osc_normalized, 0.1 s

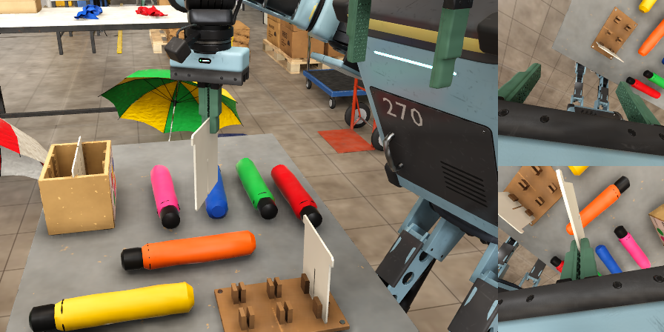R 466 -119 277, 1 -1 -100, 72 -69 1, 2. L 393 180 430, 0 0 -100, 0 -100 0, 110. Base. Camera 784 550 548, -46 -78 -42, -87 50 1

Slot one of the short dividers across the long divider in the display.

[0.048, -0.135, -0.001, 0.002, 0.000, -0.103, 1.00, 0.000, 0.000, 0.000, 0.000, 0.000, 0.000, -1.00, 0.000, 0.000, 0.000]
